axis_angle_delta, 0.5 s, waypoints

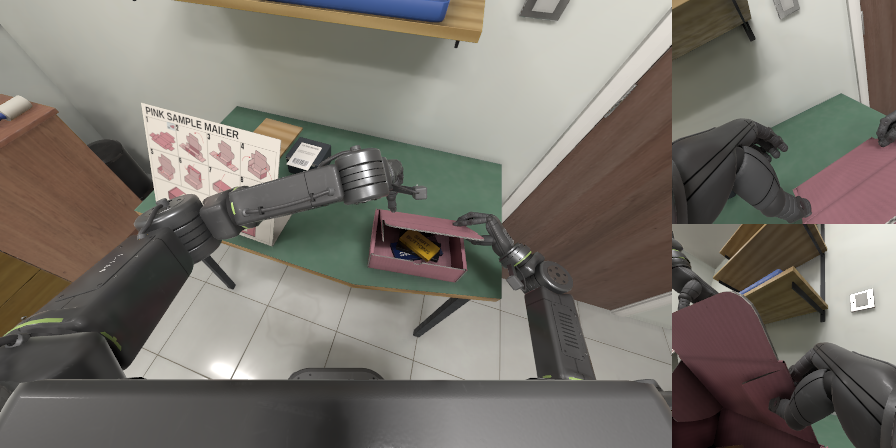R 466 -295 918, 45 78 -44, 72 -2 69, 1, tips 13 29 103, 18 42 106, 4 43 104, -11 42 101, -24 40 92. L 482 -127 1017, 5 -31 -95, -96 23 -13, 59, tips 13 -4 104, 18 -75 106, 3 -75 105, -10 -75 102, -23 -74 92. Base. Head 0 56. Camera 121 -1 1439, 56 0 -83, 0 -100 0

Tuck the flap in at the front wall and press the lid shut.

right position: 0.2 0.2 -0.4; rotation: 0.25 0.97 0.06 0.3; gripper: 0.1; thumb: 0.2 2.9 -1.5; index: -0.2 -1.9 -0.9; middle: 0.0 -1.1 -0.7; ring: 0.0 -0.2 -0.1; little: -0.1 -0.1 -0.1
left position: -3.3 -11.2 -0.8; rotation: 0.56 0.08 0.82 7.3; gripper: 5.9; thumb: 0.0 0.1 0.0; middle: 0.1 -0.1 0.0; ring: 0.0 0.0 0.0; little: 0.0 0.0 0.0
base: 0.0 0.0 0.0
